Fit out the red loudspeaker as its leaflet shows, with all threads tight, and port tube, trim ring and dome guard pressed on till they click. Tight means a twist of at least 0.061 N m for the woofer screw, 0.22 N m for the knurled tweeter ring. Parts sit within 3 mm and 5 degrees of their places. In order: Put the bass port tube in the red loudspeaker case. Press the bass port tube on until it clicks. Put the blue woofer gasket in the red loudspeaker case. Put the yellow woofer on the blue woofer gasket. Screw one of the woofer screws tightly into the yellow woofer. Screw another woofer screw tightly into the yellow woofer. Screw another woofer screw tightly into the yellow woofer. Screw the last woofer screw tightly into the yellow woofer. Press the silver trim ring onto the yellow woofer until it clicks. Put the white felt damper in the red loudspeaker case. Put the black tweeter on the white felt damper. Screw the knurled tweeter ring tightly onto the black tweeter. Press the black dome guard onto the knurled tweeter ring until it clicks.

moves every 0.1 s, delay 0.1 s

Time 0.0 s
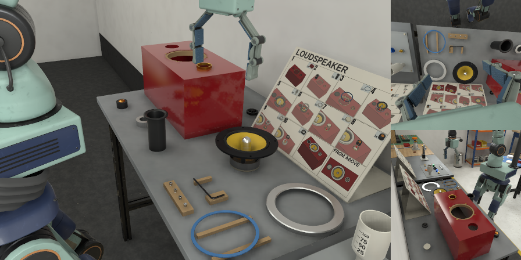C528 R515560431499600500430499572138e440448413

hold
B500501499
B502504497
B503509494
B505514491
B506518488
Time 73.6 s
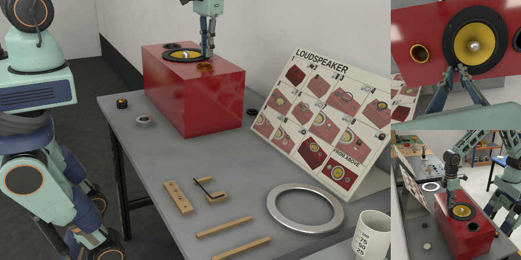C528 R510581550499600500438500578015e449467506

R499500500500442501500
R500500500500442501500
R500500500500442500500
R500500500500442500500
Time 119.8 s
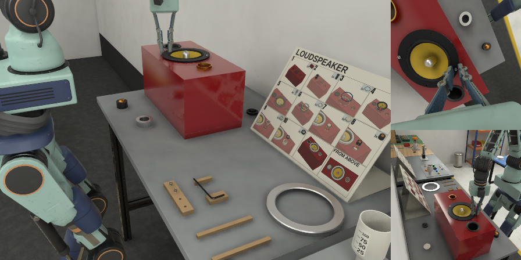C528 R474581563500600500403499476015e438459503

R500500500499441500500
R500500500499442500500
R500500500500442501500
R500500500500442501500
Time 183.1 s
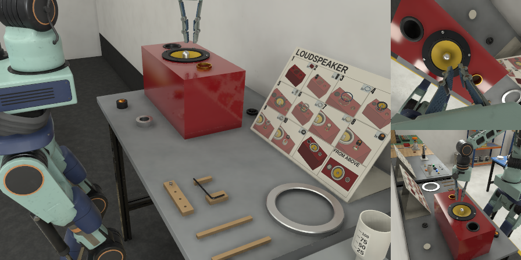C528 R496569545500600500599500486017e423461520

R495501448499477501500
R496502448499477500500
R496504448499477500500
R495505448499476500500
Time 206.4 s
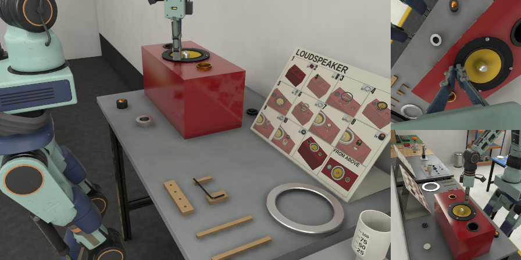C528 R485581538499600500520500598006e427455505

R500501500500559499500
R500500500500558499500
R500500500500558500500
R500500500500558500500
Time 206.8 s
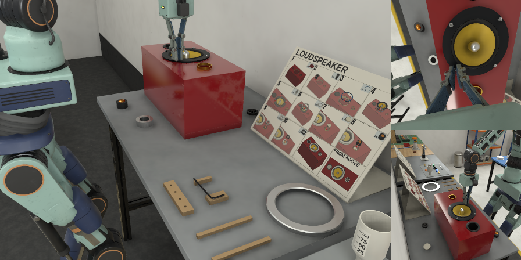C528 R485581538499600500588501547006e424456509

R500500500499554500500
R500500500499534500500
R500500500500512500500
hold
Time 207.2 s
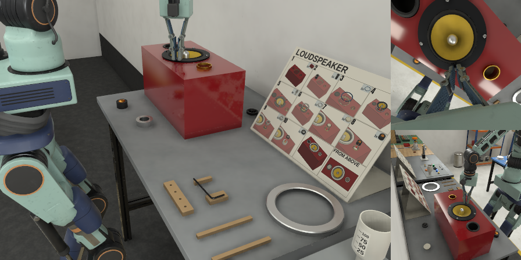C528 R485581538499600499597501477006e422457514

hold
R500500500500500500514
R500500500500500500509
hold
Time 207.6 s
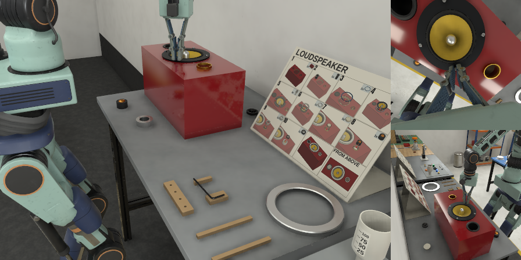C528 R485581538499600500597501476007e422457514

hold
R500501499500487500500
R500501499500464500500
R500500500500447500500
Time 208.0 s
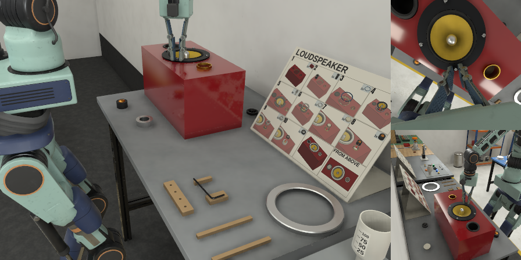C528 R485582538499600500599501483015e422457513

R500500501500442500500
R500500500500442500500
R500500500500442500500
R500500500500443500500e505498492
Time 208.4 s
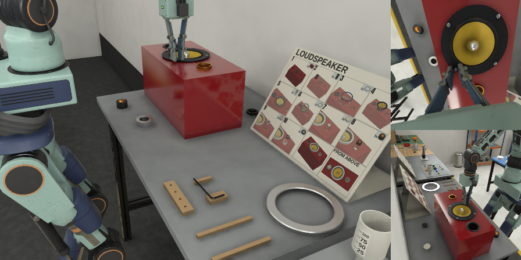C528 R485582538499600500579501561015e425456508

R500500500500442501500
R500500500500441501500
R500500500500442500500
R500500500500442500500
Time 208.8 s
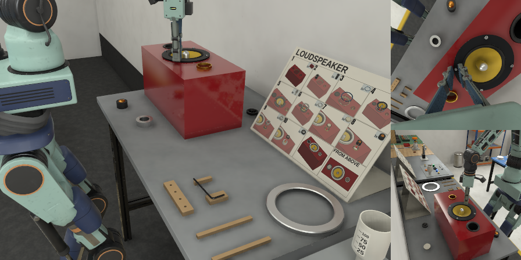C528 R485582538499600500504500600015e428455504

R500500500500442500500
R500500500500443500500
R500500500500442500500
R500500500500441500500
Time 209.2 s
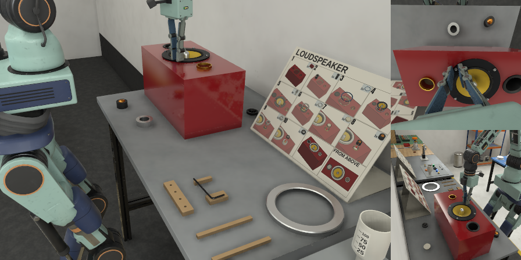C528 R485582538499600500427500568015e431454500

R500500500500442500500
R500500500500442500500
R500500500500442500500
R500500500500442500500
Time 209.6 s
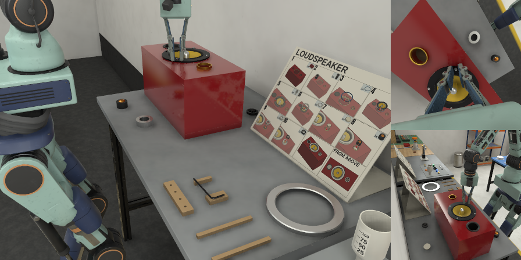C528 R485581538500600500401500487015e434454496

R500500500499442500500
R500500500499442500500
R500500500500442501500e506501493
R500500500500443501500
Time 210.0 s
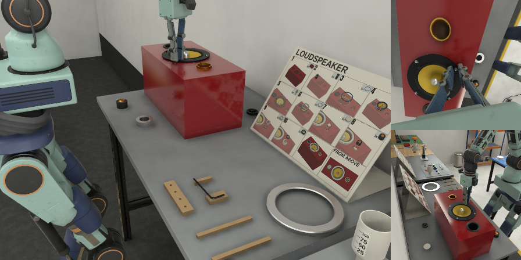C528 R485581538500600499447499415015e437455492

R500500500500442500500
R500500500500454500484
R500500500500478500500
hold
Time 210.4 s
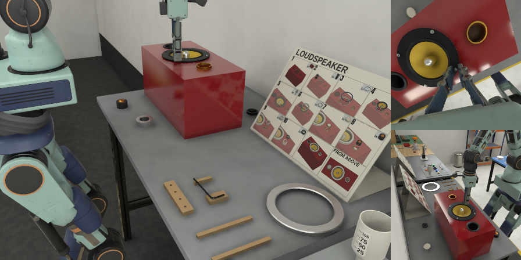C528 R485581538499600499523500403015e439455489

hold
hold
hold
R500500500500513500500
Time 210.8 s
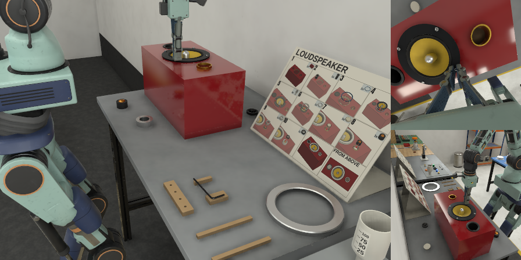C528 R485581538500600499528500404007e440455489

R500500500500536500500
R500500500500553500500
R500500500500558500500
R500500500500558500500
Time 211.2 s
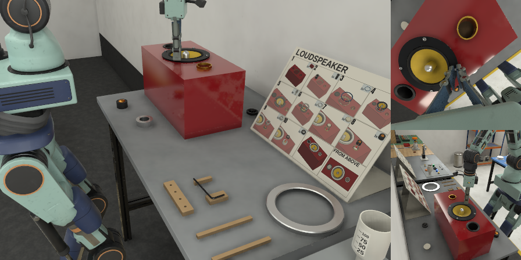C528 R485581538499600500482500402007e438455491

R500500500500558500500
R500500500500558500500
R500500500500558500500
R500500500500558500500
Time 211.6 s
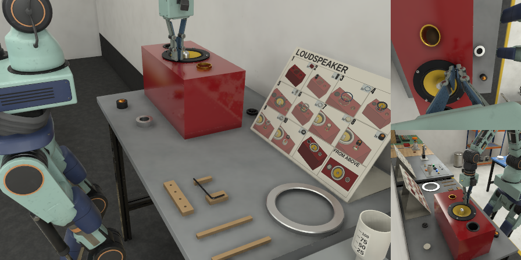C528 R485581538499600500413499451007e435455495

R500500500499558500500
R500500500499558500500
R500500500500558500500
R500500500500557499500
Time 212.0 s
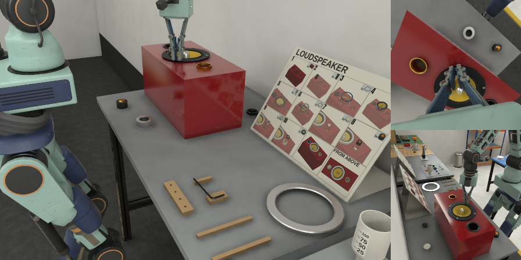C528 R485581538499600499406499535007e432454499

R500500500500558499500
R500500500500559500500
R500500499500558500500
R500500499500557500500
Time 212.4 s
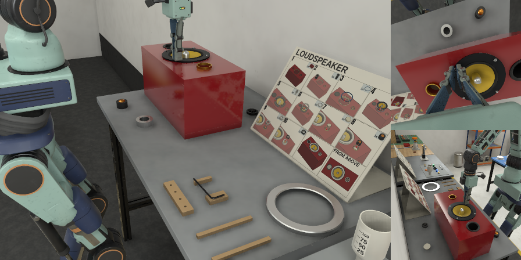C528 R485581538499600500467500594007e429455502

R500500499500559500500e491502513
R500500500500559500500
R500500500499557499500
R500500500499558499500
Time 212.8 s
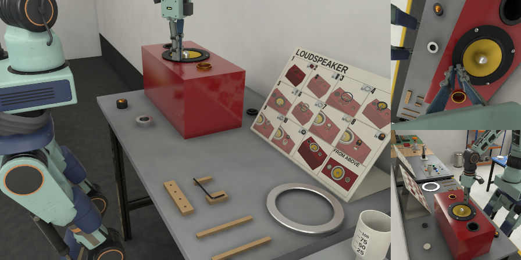C528 R485582538499600500550501586006e426455507

R500500500500559500500
R500500499500558500500
R500500500500558499500
R500500500500545499500
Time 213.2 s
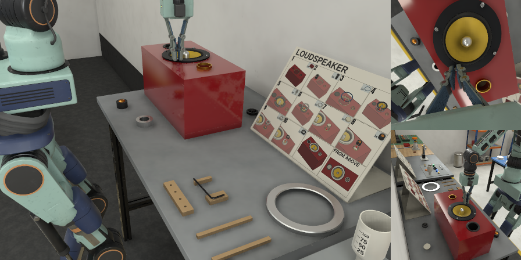C528 R485582538499600500599501517006e423456512

R500500500500523500500
hold
hold
R500500500500500500515
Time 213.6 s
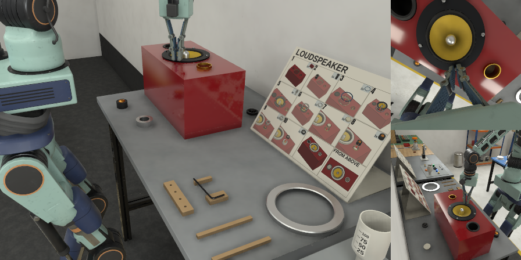C528 R485582538499600500597501475006e421457515

R500500500500500500509
hold
hold
R500500499500496500500
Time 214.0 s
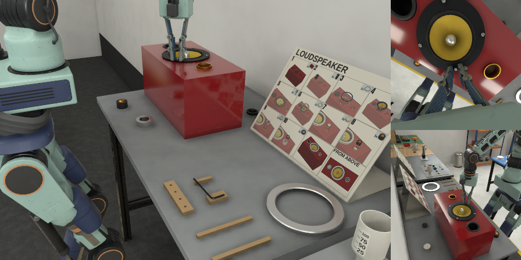C528 R485582538499600500597501475016e421457515

R500500499500475500500
R500500500500454500500
R500500500500443500500
R500500501500442500500
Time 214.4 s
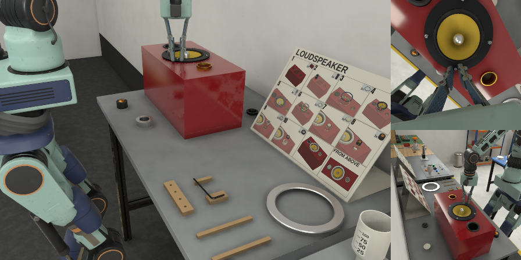C528 R485582538499600500599501511016e423456512

R500500500500442500500
R500500500500442500500
R500500500500442500500
R500500500500442500500
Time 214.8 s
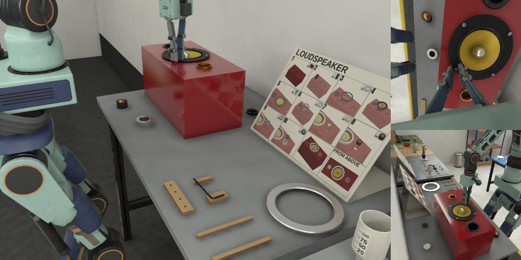C528 R485582538499600500556501583016e426455507

R500500500500442500500
R500500500500442500500
R500500500500442500500
R500500500500442500500
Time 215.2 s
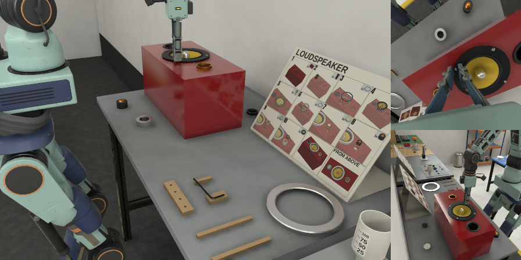C528 R485582538500600500472500596016e429455502

R500500500499442500500
R500500500499442500500
R500500500500442501500
R500500500500442501500
